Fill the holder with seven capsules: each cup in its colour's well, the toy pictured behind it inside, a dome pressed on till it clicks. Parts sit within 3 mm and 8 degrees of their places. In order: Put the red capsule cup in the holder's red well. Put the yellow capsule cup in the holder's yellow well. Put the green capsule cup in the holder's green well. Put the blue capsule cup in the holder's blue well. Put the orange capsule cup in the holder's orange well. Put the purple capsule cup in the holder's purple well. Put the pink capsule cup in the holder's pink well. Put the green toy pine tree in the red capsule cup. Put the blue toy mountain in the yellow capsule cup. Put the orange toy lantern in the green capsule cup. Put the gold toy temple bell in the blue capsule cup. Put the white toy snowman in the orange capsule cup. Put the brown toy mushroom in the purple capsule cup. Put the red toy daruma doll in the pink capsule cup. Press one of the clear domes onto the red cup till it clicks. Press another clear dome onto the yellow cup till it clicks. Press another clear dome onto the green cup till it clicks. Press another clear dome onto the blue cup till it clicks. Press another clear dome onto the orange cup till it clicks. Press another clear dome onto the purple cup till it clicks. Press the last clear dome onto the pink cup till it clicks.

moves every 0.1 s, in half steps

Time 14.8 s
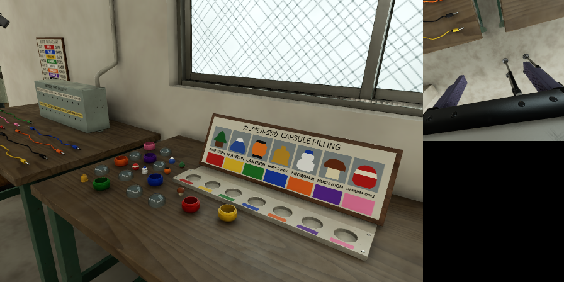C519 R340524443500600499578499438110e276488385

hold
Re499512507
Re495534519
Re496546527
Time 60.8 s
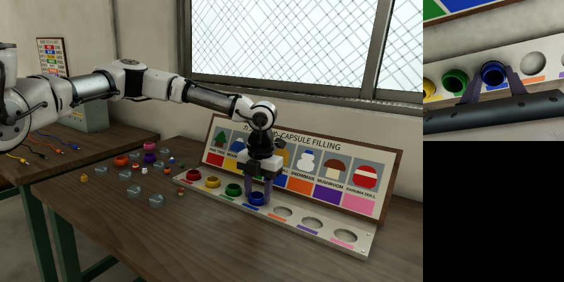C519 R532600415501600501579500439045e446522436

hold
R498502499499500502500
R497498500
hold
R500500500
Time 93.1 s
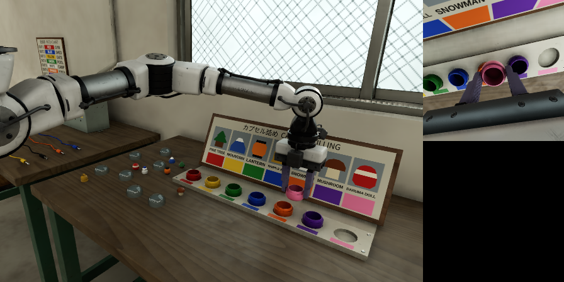C519 R556589402499600500579501439045e469518422

R582498419e579512425
R577502421e572512422
R571506429e565516421
R557514443498500499500e550516433
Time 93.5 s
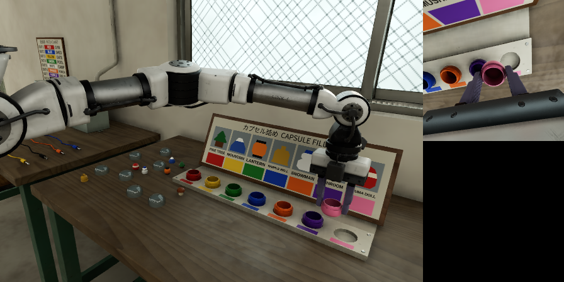C519 R572590386499600500579501439045e484521406

R540520460e533516450
R522520479e521516471
R509512492
hold
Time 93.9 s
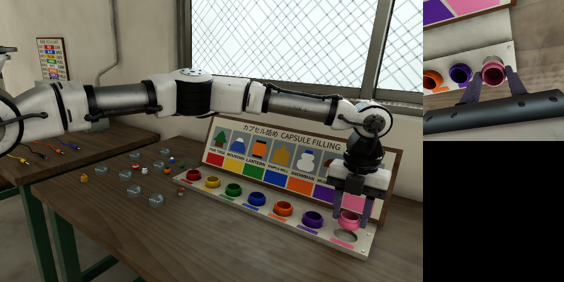C519 R577593380500600500579500439045e489524398

hold
hold
hold
R500514500
R497528500
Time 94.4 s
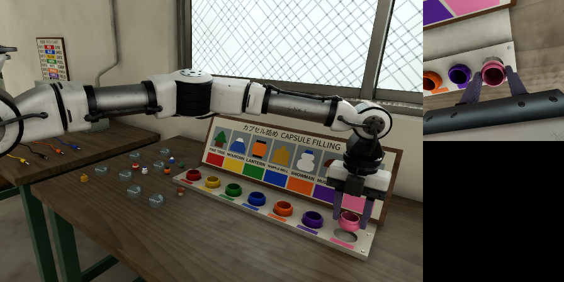C519 R577595380500600500579500439045e489524398

R497534500
R497530500
R500522500
R500516500
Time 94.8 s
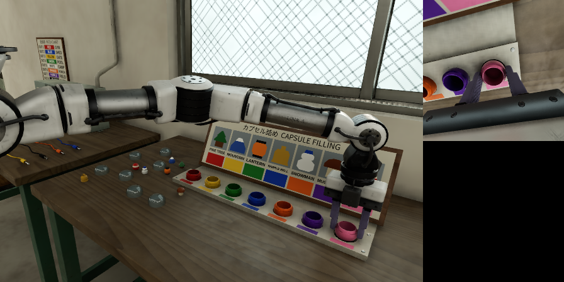C519 R577600380500600500579500439045e489528399

R500508500
hold
R500504500500500500500
hold
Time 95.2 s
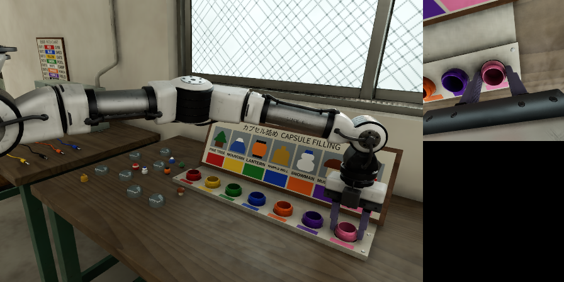C519 R577601380500600500579500439045e489528399

hold
R498500499
R498498499
R498498499
hold
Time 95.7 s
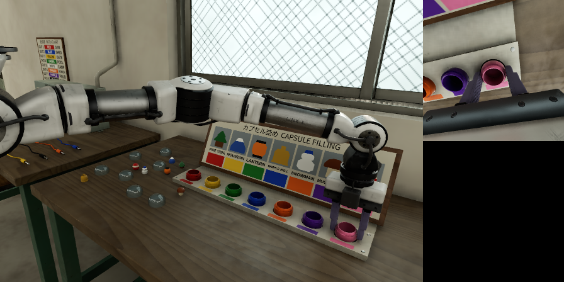C519 R577601380500600500579500439045e489528399

R500502500
R500504500
hold
hold
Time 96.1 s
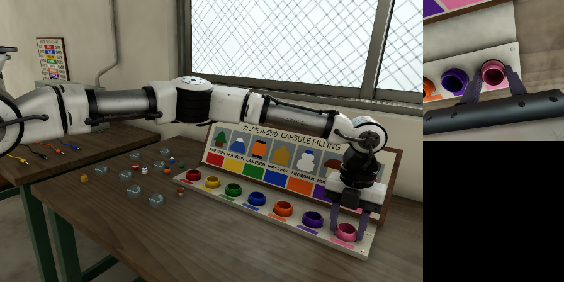C519 R577601380500600500579500439045e489528399

hold
R500500500500500500515
hold
hold
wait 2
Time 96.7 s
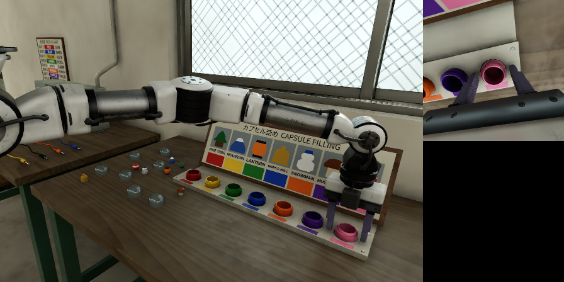C519 R577601380500600500579500439060e489528399

hold
R500490500
R500474500
R491458508498502499500
R472452521495508496500e465466549
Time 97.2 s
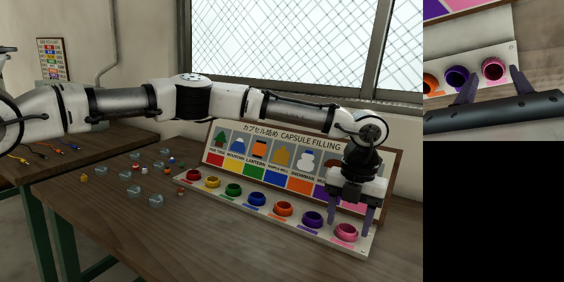C519 R576597380500600500579499438060e488526400

R450458542494512492500e440462580
R431474559492514491500
R420490569491512492500
R416498571492512494500e405498588
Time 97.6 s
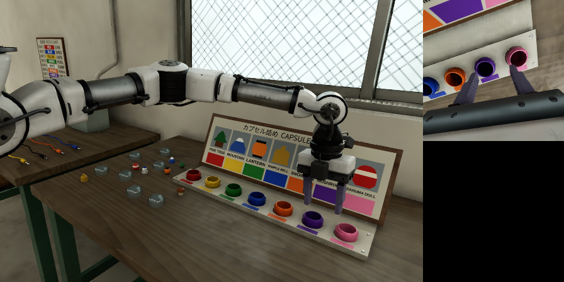C519 R563590391506600494573491432060e473521418

R416500571492514494500e404498576
R416500571492514494500e397500568
R416500571492514494500e397504560
R415500570492514494500e394512553
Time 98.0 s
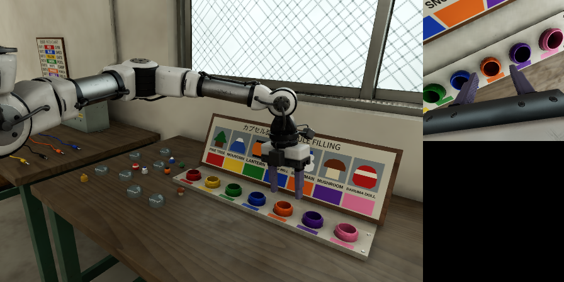C519 R546590406511599488565484426060e452521433

R416500568491514492500e396514544
R416502568489512494500e398514536
R416502571491512495500e400512527
R415500570491514495500e403514521
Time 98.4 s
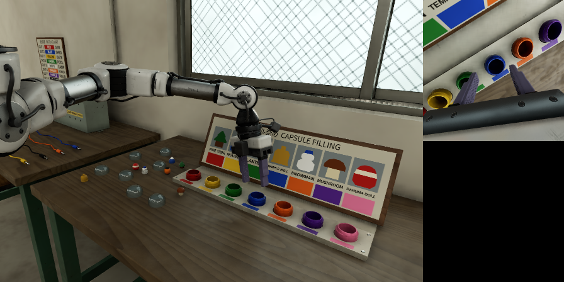C519 R528590420515597480557475422060e430524441

R415500570491514495500
R415498570491512495500
R415502570491512495500e414524504
R415500570491514495500e422514501
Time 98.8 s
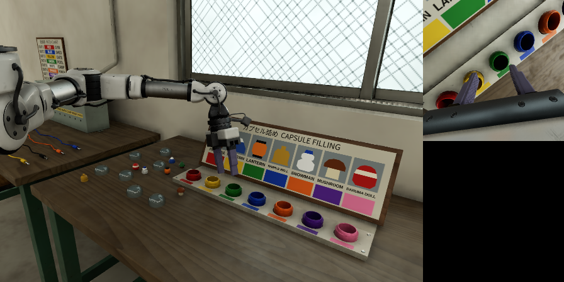C519 R511590434517595472548468419060e411528443

R415498570491514495500e426514496
R415498570490514497500e435516494
R415500570490514497500e442518491
R415500570490512497500e452516492
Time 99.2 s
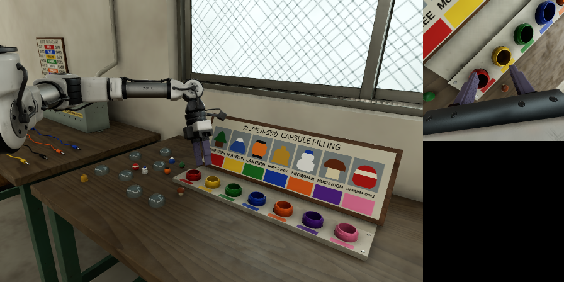C519 R493589448517592464539460417060e397531442

R416500568490512497500e458514491
R415498570490514497500e465506492
R419498573490514497500e483504496
R428500581490514497500e503504500
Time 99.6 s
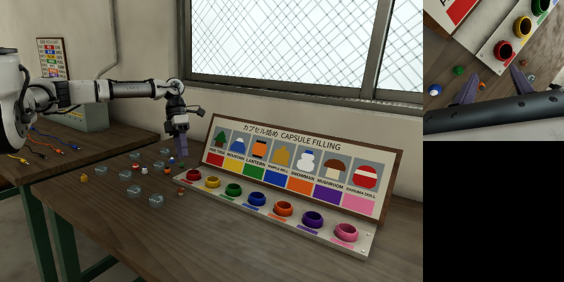C519 R476589463516588455530453417060e390534440

R456500583490514497500
R494502580491512498500
R520506563490514500500
R528516541490514500500
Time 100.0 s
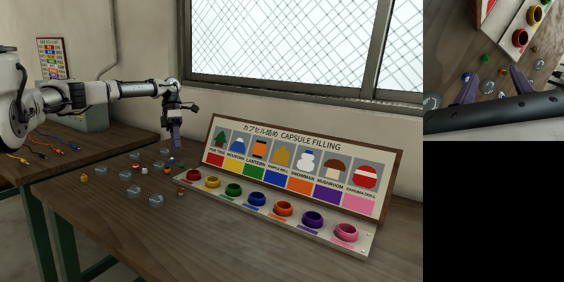C519 R471590479513584447521445419060e403535442

R521518522493510499500
hold
R503502503500502500500
hold
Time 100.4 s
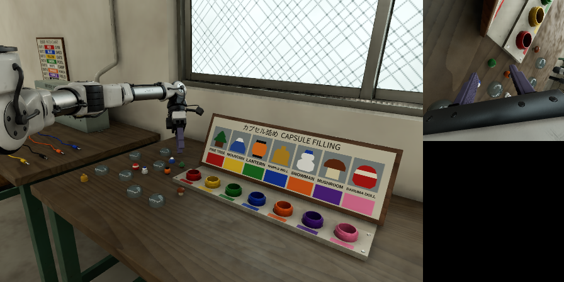C519 R474592481511582443517442420060e413536443

hold
hold
R502514491500500500472
R504528483
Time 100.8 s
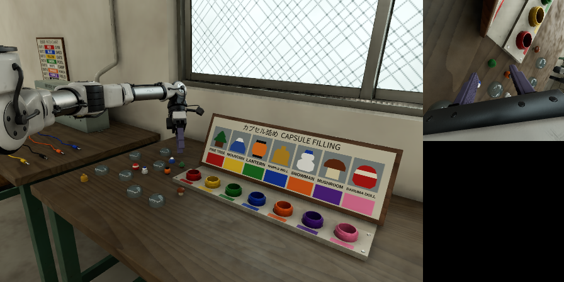C519 R474593481511582444516442420060e413537443

R505538475
R505536475e477512497
R504528480e481508498
R503520487
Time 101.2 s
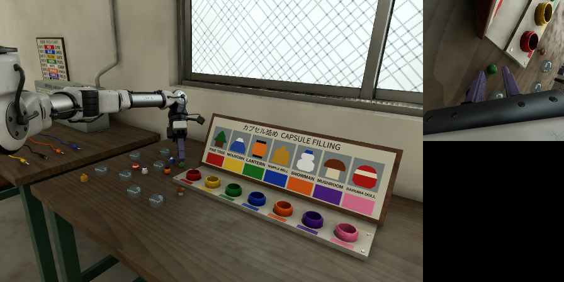C519 R475600476511582444516443420032e409540442

R504510493
hold
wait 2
R500500500500500500477
hold
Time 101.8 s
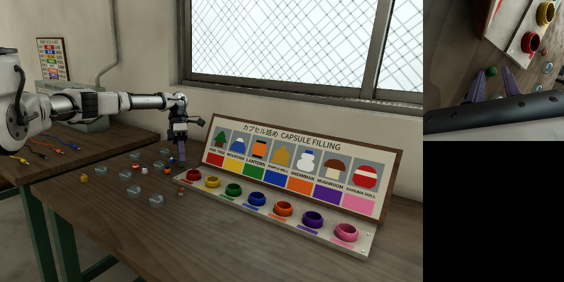C519 R475601475511582443516442420032e408541442

hold
hold
hold
hold
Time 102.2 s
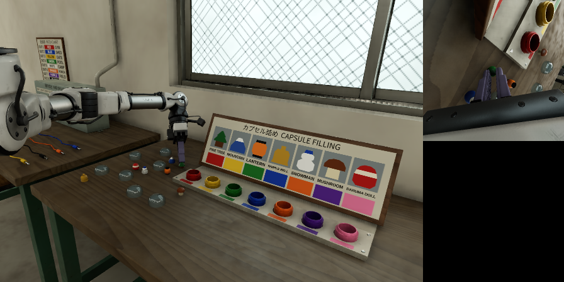C519 R475601475511582443516442420011e408541442

R500496500
R500484500
R501466498504492501500
R504452498513480503500
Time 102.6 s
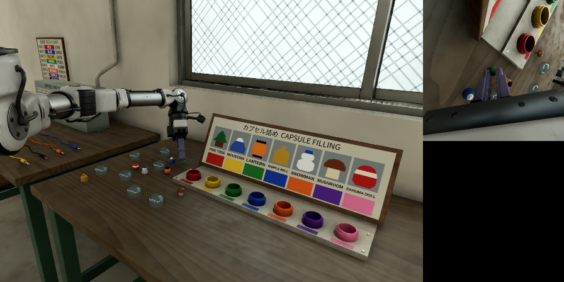C519 R475596475512583446520444419011e407539442

R510446488517470504500
R518450468519466505500
R524462452518466507500e441462493
R528478440516466508500
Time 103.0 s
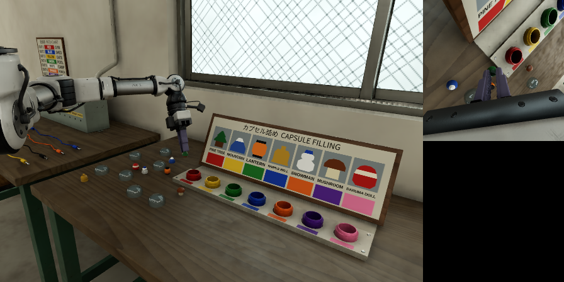C519 R479587468519590462541457420011e394532441

R530490434516466508500
R532500433517466511500
R528504438515468513500e490466497
R526508443514468511500e503464500
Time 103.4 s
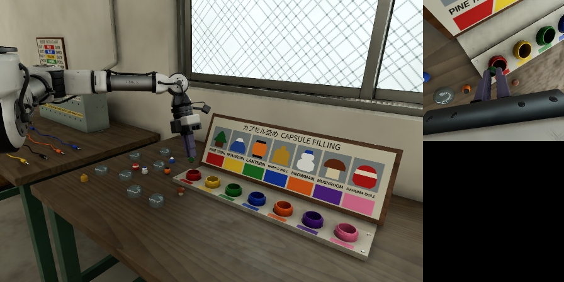C519 R485587455519596478562471427011e389526440

R518512456514466511500e510464500
R514516470514466514500
R507514482511474512500
R504506493505486507500
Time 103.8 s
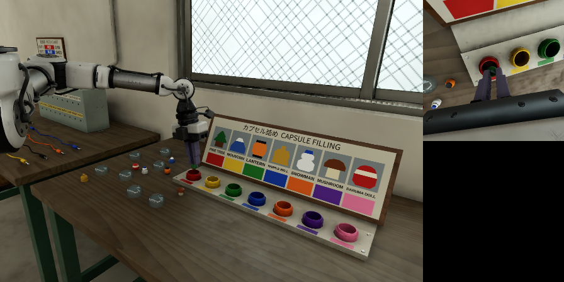C519 R488590449514599490578483440011e391519440

hold
hold
hold
R500514500
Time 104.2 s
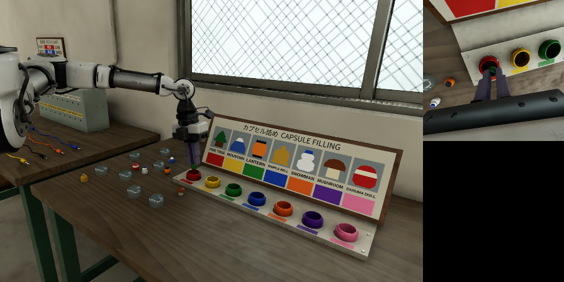C519 R488590449514599490578483440011e392519440

R500526497
R500530497
R501526498
R500522500
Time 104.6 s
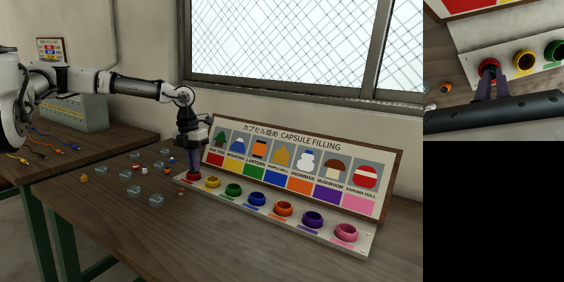C519 R488596449514599490578483440011e392522441

R500514500
R500506500
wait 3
R500500500500500500505
hold
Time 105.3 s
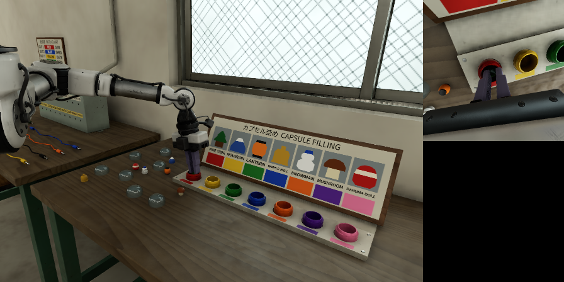C519 R488597449514599490578483440011e392523441

hold
hold
R500498500
R500492500
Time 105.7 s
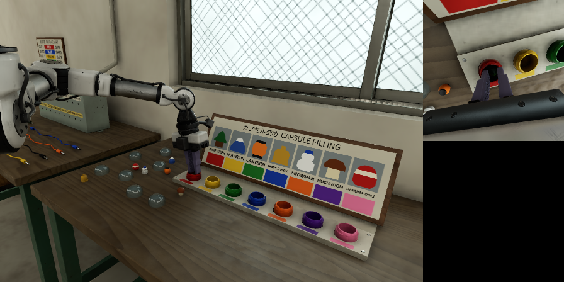C519 R488597449514599490578483440016e392523441

R500482500503500503500e506478499
R499476502507500511500
R496472502512500517500
R495468503515500520500
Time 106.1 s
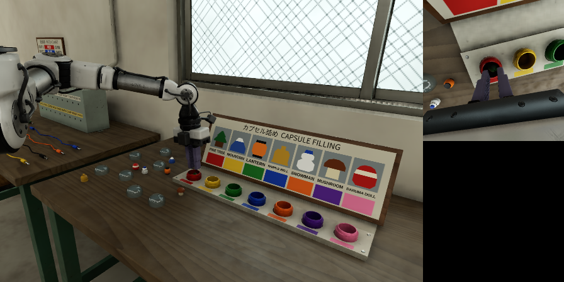C519 R488593449507600494579491440016e395517441

R496474502513500516500
R499486502
hold
hold
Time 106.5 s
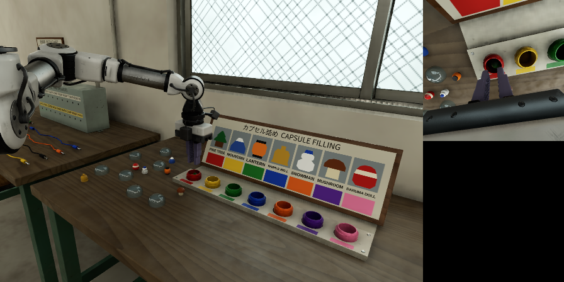C519 R487589449500600500580500439016e399513441

hold
R503506497490504490484
R507510495479510478500
R509512495476512473500e457552499
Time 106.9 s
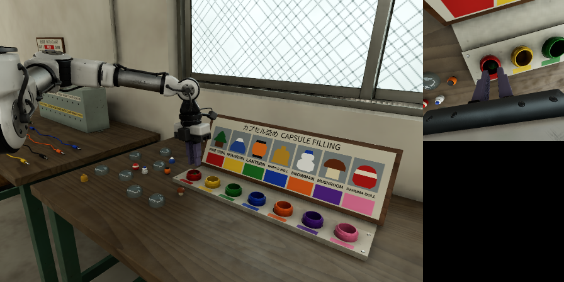C519 R488591449510599491576487437009e395517441

R508512494476512473500e461554497
R508512494476512473500e467560496
R508512494475512474500e471562494
R508510494475510474500e475562493
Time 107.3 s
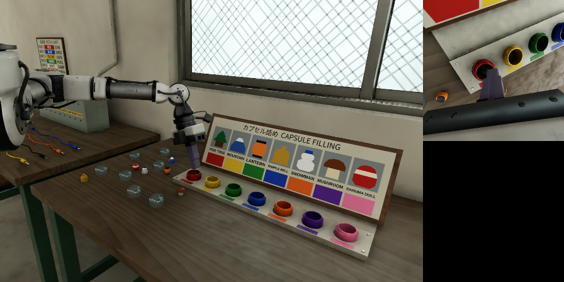C519 R490593447527592472566462435000e388529440

R505510494478510474500e481560492
R503512497486506483500e484544492
R501514498
R501514498
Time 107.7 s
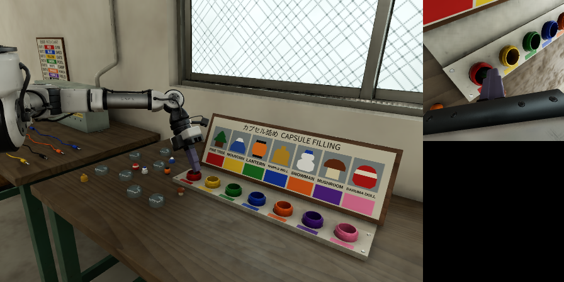C519 R490595446534586463559450437000e385538439

R500510500
R497506503
R495502506
R495500506
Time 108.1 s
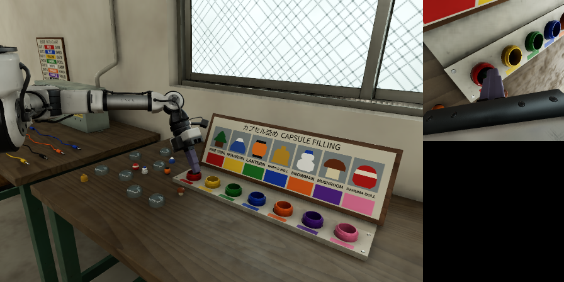C519 R490596447534586463559450437000e385539438

R493500505
hold
R499500502
R500496500
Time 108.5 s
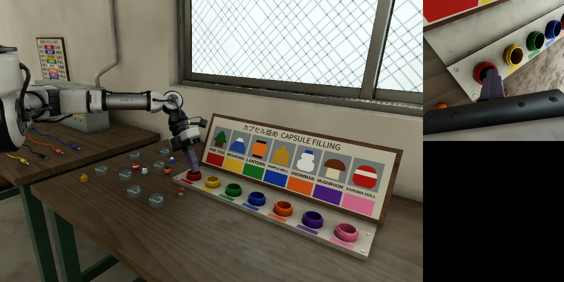C519 R489596448534586463559450437000e384539438

R501490498502500501500
R500484500510496510500
R499482504519492521500
R496480505524490525500
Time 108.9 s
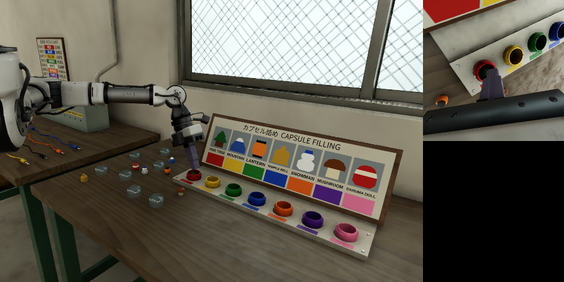C519 R489593448527592472566461435000e386533439

R495480506524488527500e528422507
R496480505524488527500
R496478505524488527500
R496478505525490526500
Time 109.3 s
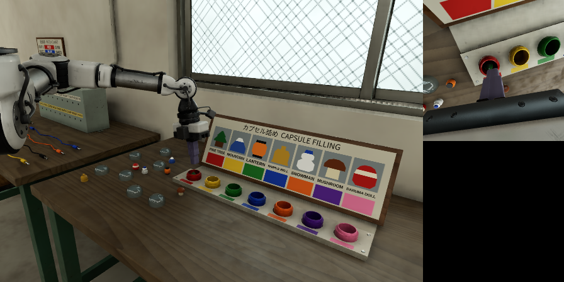C519 R488589449510599491576486437000e393518440

R495480506524490525500
R497486503514494517500
hold
hold
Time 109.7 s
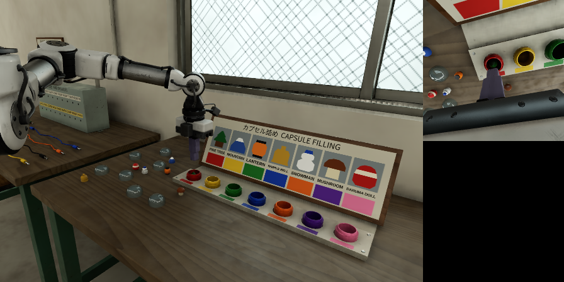C519 R487586450500600500579500439000e399511440

hold
hold
R496488502500500500537
R491476508501500498500
R477478525512500492500e459482490
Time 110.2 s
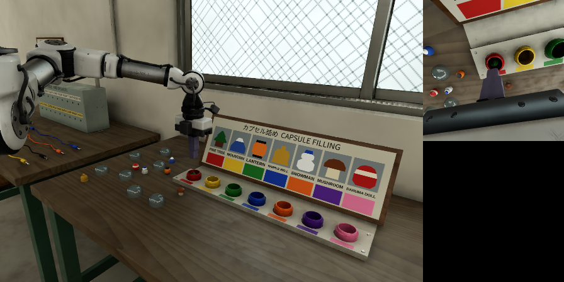C519 R487584451500600500579500439000e398510440

R460488542521500484500e431482483
R445494558526500480500e409488475
R437496565528500479500e402496469
R434498568528500479500e404506465
